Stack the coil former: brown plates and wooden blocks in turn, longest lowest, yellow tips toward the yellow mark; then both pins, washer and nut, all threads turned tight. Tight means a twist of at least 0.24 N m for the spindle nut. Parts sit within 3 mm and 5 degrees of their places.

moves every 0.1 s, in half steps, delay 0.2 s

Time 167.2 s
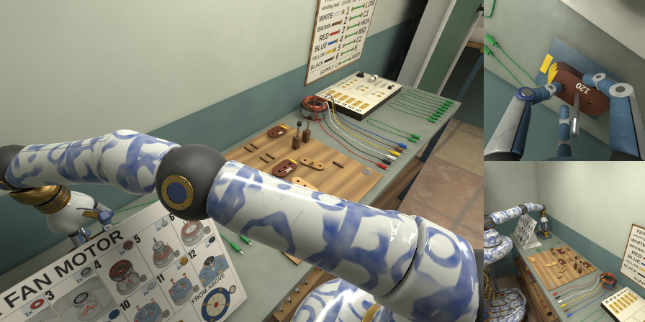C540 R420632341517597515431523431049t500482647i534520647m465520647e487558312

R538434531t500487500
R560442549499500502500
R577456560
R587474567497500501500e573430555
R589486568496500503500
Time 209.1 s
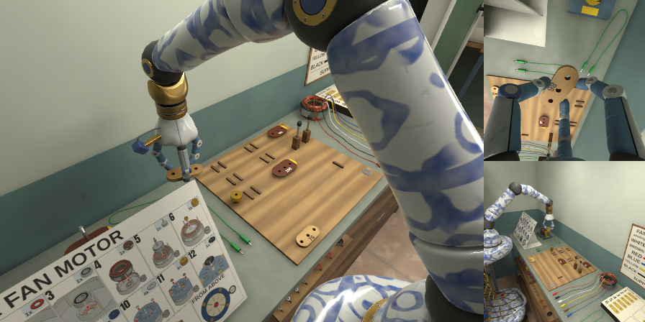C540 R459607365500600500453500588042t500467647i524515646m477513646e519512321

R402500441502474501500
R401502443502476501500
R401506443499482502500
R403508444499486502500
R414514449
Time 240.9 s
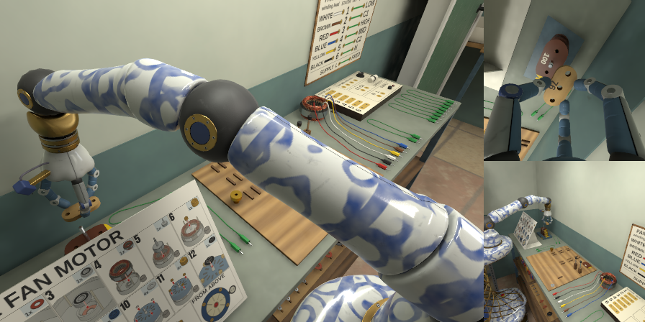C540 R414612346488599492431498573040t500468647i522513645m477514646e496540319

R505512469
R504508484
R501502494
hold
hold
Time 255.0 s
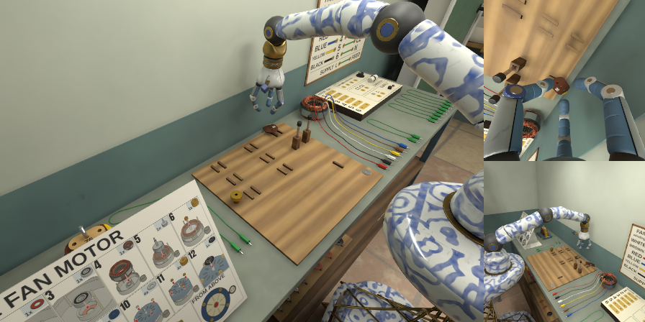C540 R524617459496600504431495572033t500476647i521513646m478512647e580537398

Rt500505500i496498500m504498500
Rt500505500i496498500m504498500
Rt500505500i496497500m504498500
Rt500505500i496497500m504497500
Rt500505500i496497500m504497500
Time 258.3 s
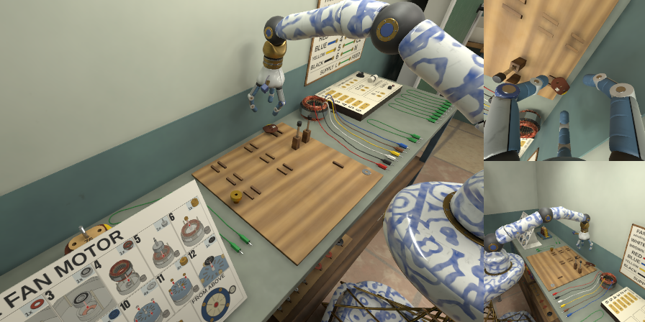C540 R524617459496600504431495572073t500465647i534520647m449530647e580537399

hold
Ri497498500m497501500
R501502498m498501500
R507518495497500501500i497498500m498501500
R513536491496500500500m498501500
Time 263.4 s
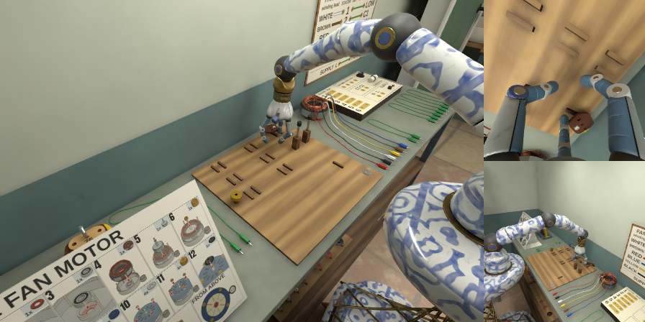C540 R534644450496599489432505573068t500483643i533519647m439535649e584543404

Rt500504499
Rt500504499i503502500
R500498500t500504499
R501488507503504499500t500504499i503502500
R501478516507506499500t500504499
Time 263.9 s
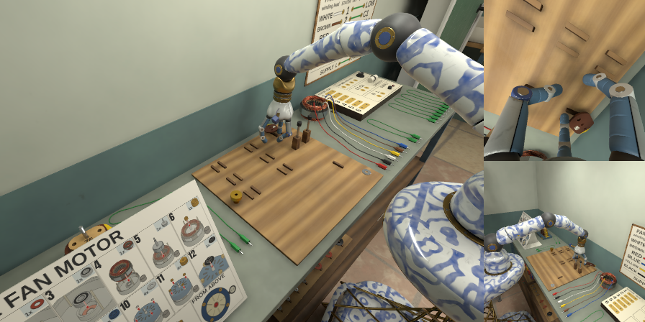C540 R534644450496599489432505573064t500489641i537521647m442534650e584543404

R500482527512508499500t500504498i503501500
R500494536515512501500t500504498i503501500
R502502539516514499500t500504498
R502502539516514499500t500504499i502502500
R502502541518514500500t500504499i502502500
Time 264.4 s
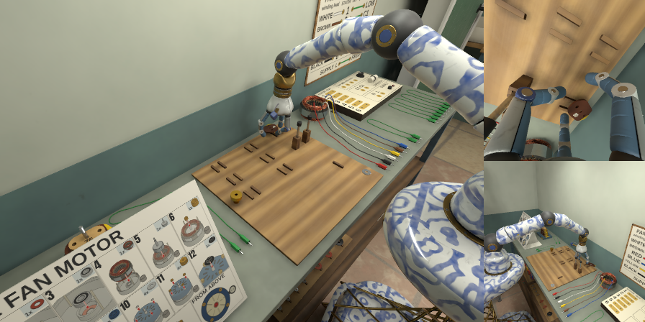C540 R534641457496600499438498578063t500495639i540523647m442534650e583542403

R502502541515514501500t500504498
R502502537513510500500t500504498i502501500
R502502532509506500500t500504498
R501500521t500504498i501501499
Rt500504498
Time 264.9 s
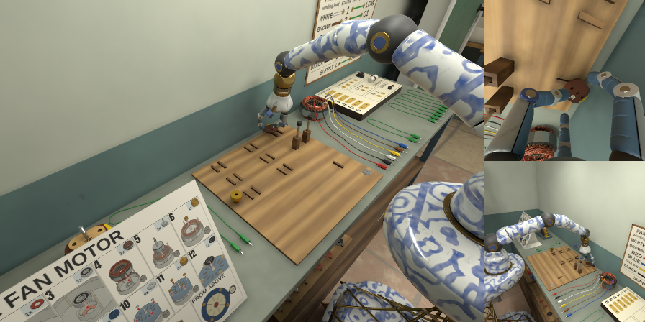C540 R534642468497599513447488584063t500502636i543525647m442534650e581545403

R500500500t500504498
Rt500504498i501500500
Rt500504498
R502504501t500504497
R502510501t500505495
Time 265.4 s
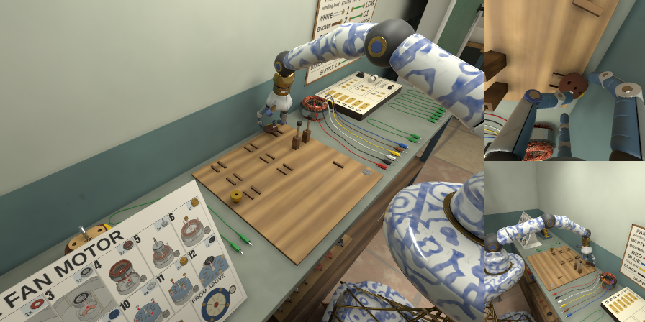C540 R534642470497599514448487584068t500508633i543525647m442534650e581546403

R502512501500498500500t500504497
R500510500t500504497
R500510500t500504497
R501510503500498500500
R501512503t500502498
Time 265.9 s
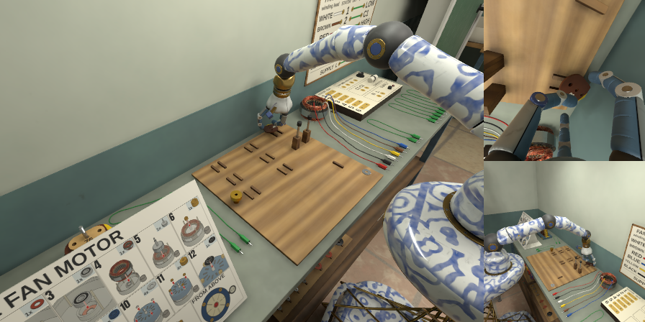C540 R534645470497599514447487584073t500515628i544525647m442534650e581547403

R502512501499498502500
R500510500501496503500t500501499
R502510501t500501499
R502510501500498500500t500499500
R502510501
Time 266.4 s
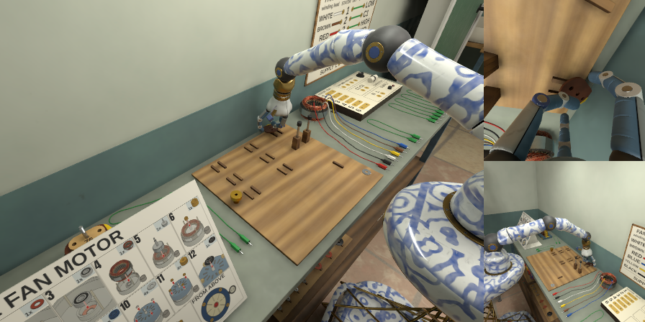C540 R534648471495599514445486582074t500517626i544525647m442534650e581549404

R500510500
R500510500
R500506500500498500500t500500499
R500500500500500500500
Rt500501499
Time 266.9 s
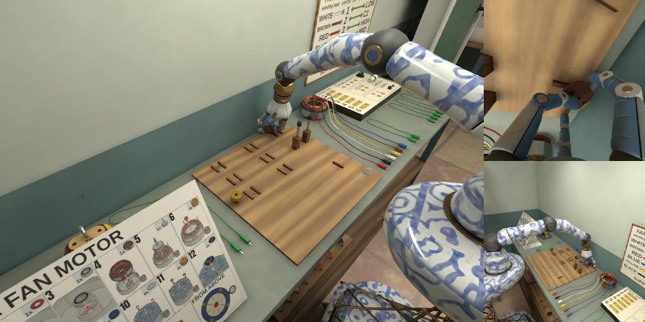C540 R535650471495599513444486582073t500516626i544525647m442534650e581551405

Rt500501499
Rt500501499
Rt500501499
Rt500501499
Rt500501499m498500499
Rt500501499m504497501
Rt500501499i496498500
hold
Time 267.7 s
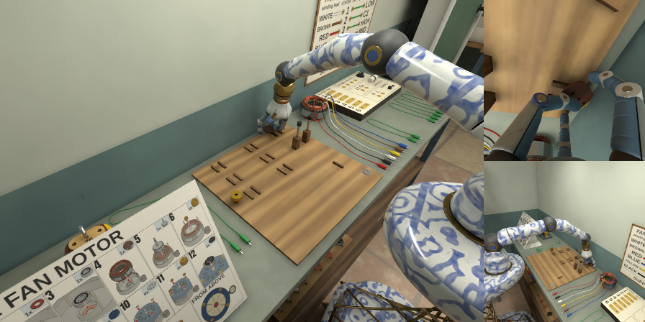C540 R535650471495599513444486582074t500519623i544525647m443533650e581551405

Rt500499501m504498501
Rt500498501m504498501
Rm504498501
Rm504498501
R503500499500498500500m504498501
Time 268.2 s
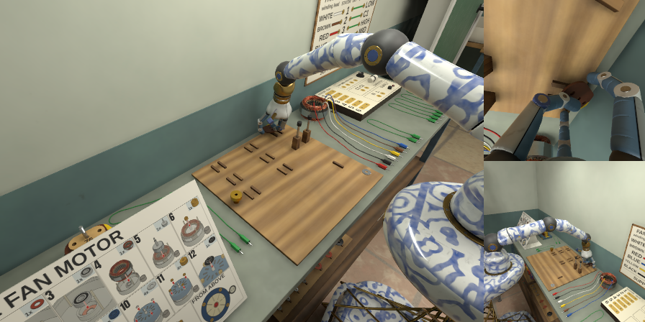C540 R534650471495599513444486582067t500517623i541524647m448530651e581551405

Rt500501499
R500500500i498499500m504498500
Rt500501499m503498500
hold
Rt500501499
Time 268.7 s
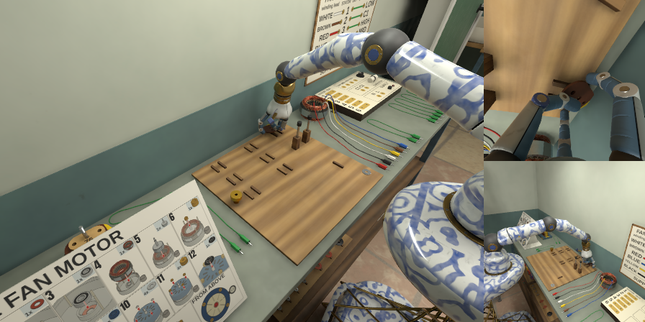C540 R535650471495599513444486582064t500518622i539523647m451529652e582551405

hold
Rt500501499
hold
Rt500501499
Rt500500499
Rt500499501
Rt500498501
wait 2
Rt500500499
hold
Rt500501499
Rt500501499
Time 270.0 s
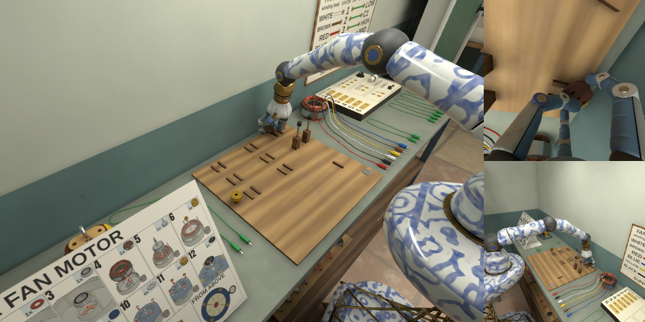C540 R535650471495599513444486581064t500519620i539523647m451529652e581551405

Rt500501499
hold
Rt500501499
R500500500501500498500t500501499
R498500499502500496500
Rt500501499
Rt500500499
Rt500499501
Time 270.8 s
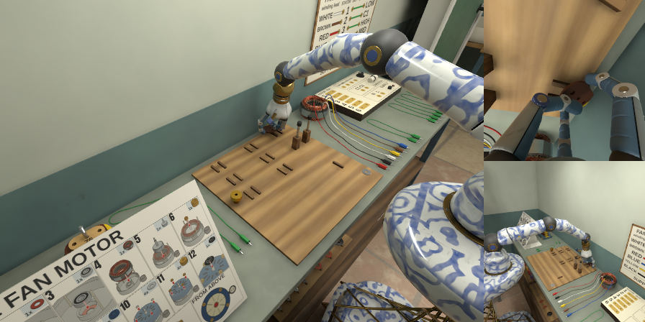C540 R535650471496599514444486581064t500520618i538523646m452528652e581551404

Rt500498501
Ri500499500m503498500
Ri498498500m504497500
Rt500500499m504497500
Rm504497500
Rm504498500
Rt500501499
Rm502499500
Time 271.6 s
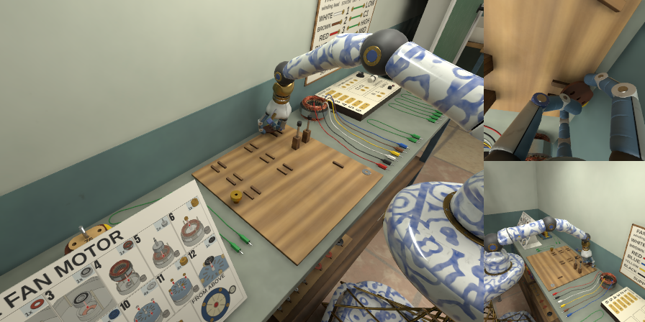C540 R535650471497599514444486581058t500519618i537521646m457525652e581551404

Rt500501498m501499500
hold
Rm500499500
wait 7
R503496499
R503492499
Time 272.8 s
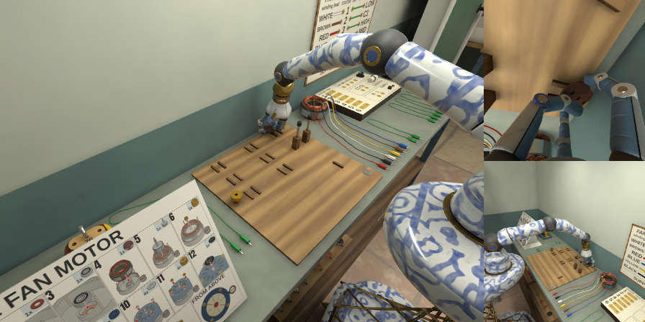C540 R534650471497599514444486581059t500520616i537521646m457525652e581551404

R500492500
hold
Rt500500499
hold
hold
Rt500501498i504502500m499501499
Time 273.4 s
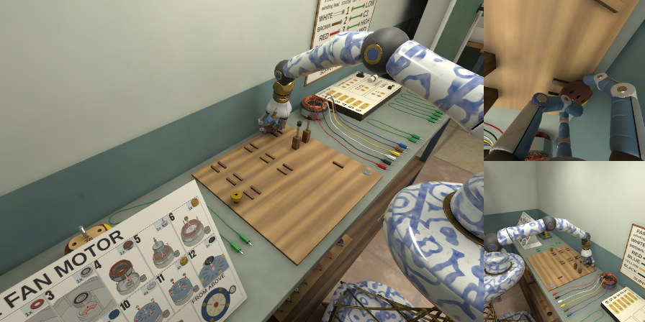C540 R535649471497599514444486581058t500520615i537521646m457524652e581550404

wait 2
Rt500499500i502501500m499501499
Rm499501499
Rm499501499
Rm499501499
Rt500500499m499501499
Rm499501499
Rm499501499
Rt500500499
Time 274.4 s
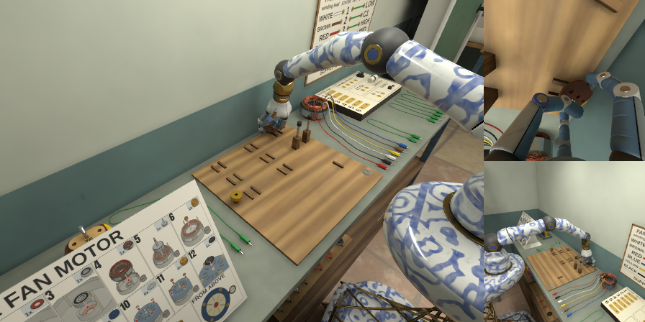C540 R535649471497599514444486581063t500520613i540523646m454527649e581550404

Rm500500499
Rt500501498
Rm501499499
Rm502499499
Rt500501500
Rm502499500
Rt500499500m502499499
Rt500498501m502499500
hold
Rt500499500m502499500
Rt500500499
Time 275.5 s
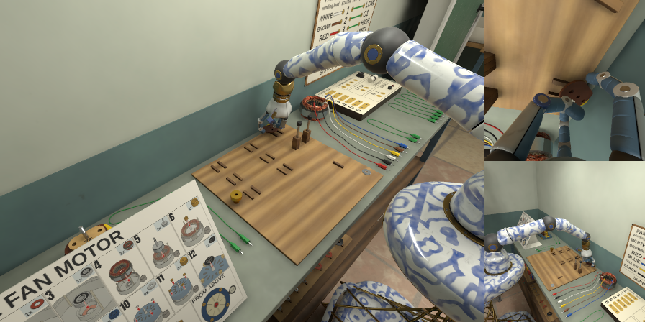C540 R535649471497599514444486581060t500520611i540523646m459524647e581550404

hold
Rt500501498
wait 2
R500502500498500504500
R502504501496500507500t500500501
R502506501
R502506501t500501502
hold
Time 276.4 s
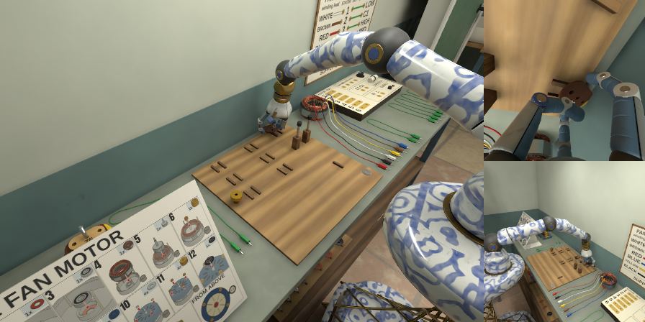C540 R535649471494599513444486582060t500521609i541523646m460524647e582550405

Rt500499500
Rt500499501
hold
Rt500499500i497499500m504498500
Rt500500499
hold
Rt500501499i497498500m504498500
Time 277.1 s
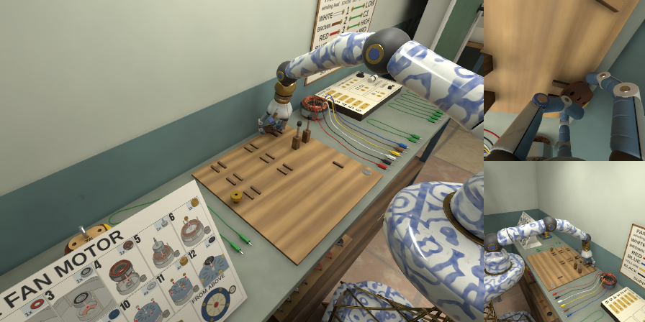C540 R535650471494599513444486582058t500520611i540523646m461523647e582551405

Rm503498500
Ri498498500m503498500
Ri497499500m504497499
hold
Rt500500501
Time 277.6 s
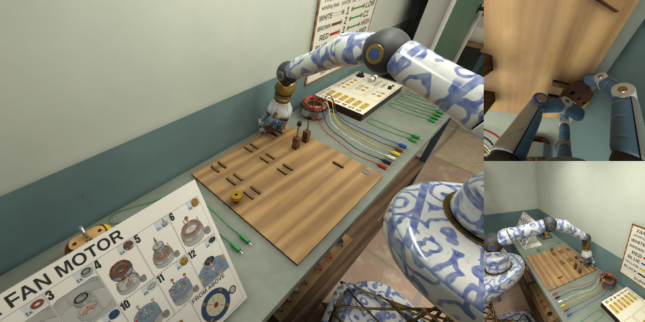C540 R535650471494599513444486582053t500521610i537521647m465520647e582551405

Ri498499500m502500500
Rt500500502
Rt500500502
Rt500500502
Rt500500506
Rt500500505i498498500
Rt500501501m502501500
hold
Ri498499500
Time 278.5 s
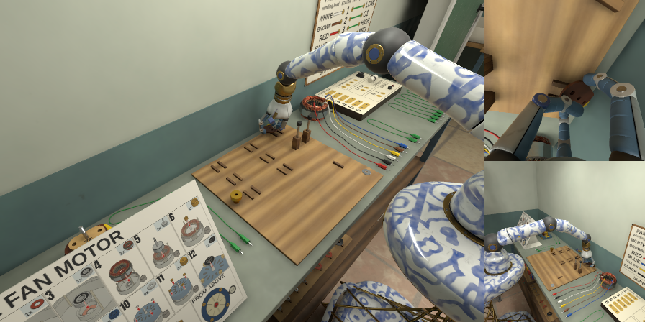C540 R535650471494599513444486582052t500521617i537520647m466519647e582550405

hold
hold
Rt500500498i490496500m509495500
Ri488495499m511494499
Rt500499498
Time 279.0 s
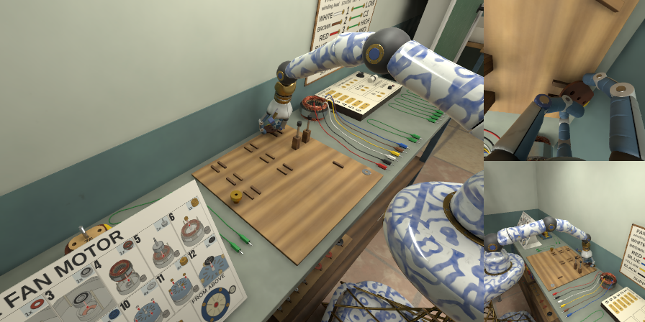C540 R535650471493599513444486582052t500522615i536520647m466519647e582550405

Rt500499498m510497499
Ri490498499m510498499
hold
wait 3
R501500498
R502498496
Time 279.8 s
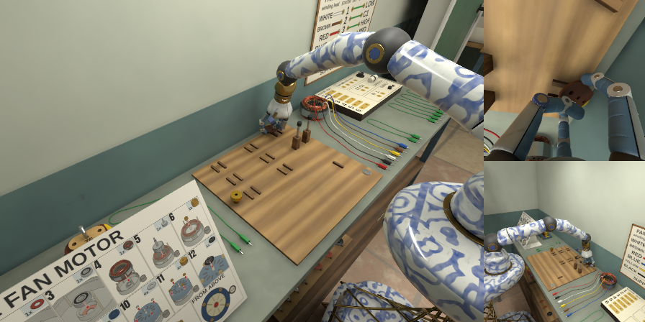C540 R535650471493599513444486582049t500521612i535518648m467517648e582550405

R502496496
R504494496500502500500
R505492491500508500500
R506492488500516500500
R505494485498526499500
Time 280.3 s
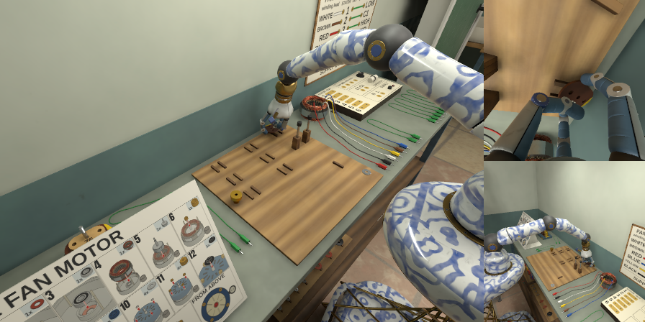C540 R535649470494599513446486583049t500521612i535518648m467517648e582547404

R504494484498534499500
R502498483500538500500
R501500485500540500500
R497498487500540500500
R497500487498540499500
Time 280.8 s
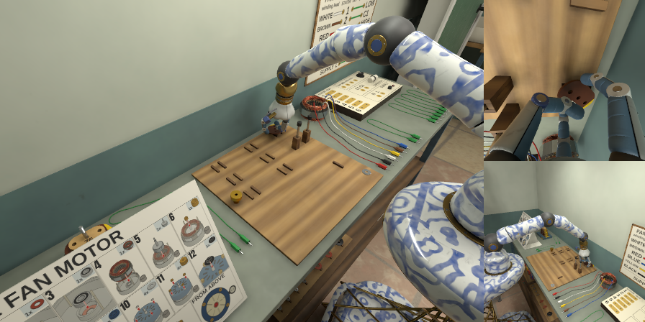C540 R537648465498599514475486596049t500521612i535517648m467517648e579544400

R496500489498538499500
R495502493500538500500
R494502495500536500500
R495504497500530500500
R496506498500524500500
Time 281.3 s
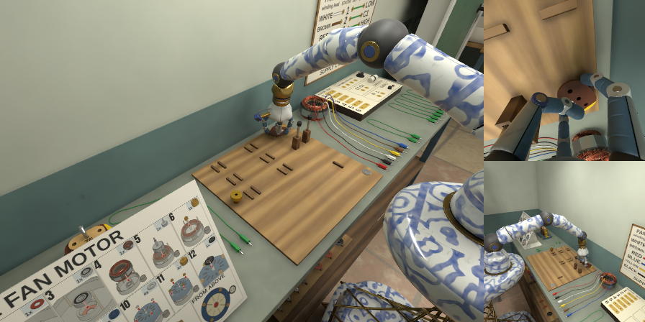C540 R535648463503599513510486599049t500521612i535517648m467517648e574545397

R498506499500516500500
R500504500500508500500
R500504500
R500504500
hold
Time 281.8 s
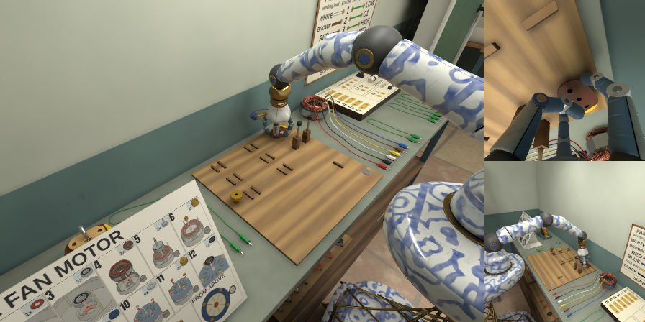C540 R535649463505599513523486596049t500521612i534517648m467517648e573547397

hold
R501502498
R504502496
R505502494
R505502494
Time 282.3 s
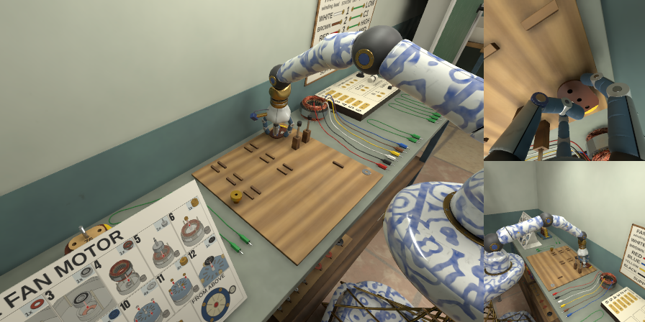C540 R536650462505599513523486596049t500521612i534517648m467517648e573547397

hold
hold
hold
Rt500501504i512507500m487507500
Ri514508500m486508500
Rt500500504i515508500m485508500
